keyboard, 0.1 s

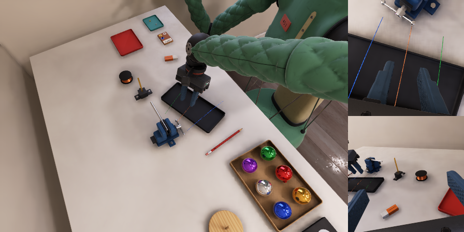R -89 531 948, -39 13 -91, -92 -3 39, 110. L 4 667 467, -21 94 -26, -78 0 62, 34. Camera 742, -6 86 51, 100 7 0

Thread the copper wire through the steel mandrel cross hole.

R> d1 s1
